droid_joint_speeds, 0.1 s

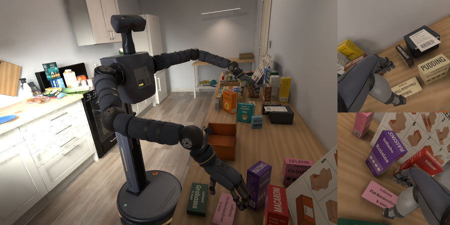R joints 65 39 -57 49 63 -52 2, 729 -394 929, 0 -1 -100, 100 6 0, 76, tips 15 2 124, 21 92 126, 4 93 125, -12 93 121, -27 92 108. L joints 101 66 -120 75 91 -32 31, 635 484 982, 8 -19 -98, -96 -27 -3, 78, tips 15 0 125, 21 -93 126, 3 -94 125, -13 -94 122, -28 -95 107. Torso joints 744. Base. Camera 842 -834 1401, -52 77 -38, 85 52 -10

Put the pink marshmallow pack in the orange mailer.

[0.00, 0.00, 0.00, 0.00, 0.00, 0.00, 0.00, 0.21, 0.000, 0.000, 0.000, 0.000, 0.000, 0.000, 0.000, 0.000, 0.000, 0.000, 0.000, 0.000, 0.000, 0.000, 0.000, -0.04, -0.01, 0.00, 0.00, -0.03, 0.04, 0.03, 0.18, 0.000, 0.000, 0.000, 0.000, 0.000, 0.000, 0.010, 0.012, 0.000, 0.000, 0.012, 0.000, 0.000, 0.000, 0.000, 0.000, 0.000, 0.000, 0.00]
